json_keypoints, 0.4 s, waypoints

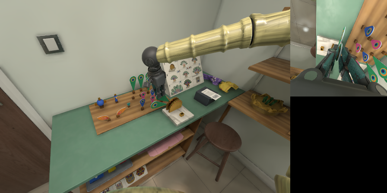R 669 -87 188, 13 -25 -96, 87 49 -1, 13. Base. Head 0 39. Camera 136 0 596, 78 0 -63, 0 -100 0
{"arm": {"points": [654.3, -57.1, 303.3, 655.0, -94.7, 188.1, 683.8, -78.5, 187.7]}, "base": [0.0, 0.0, 0.000], "head": [-0.002, 0.679]}

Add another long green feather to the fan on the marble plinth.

{"arm": {"points": [640.3, -23.2, 344.5, 640.7, -59.4, 228.9, 669.4, -43.2, 228.6]}}
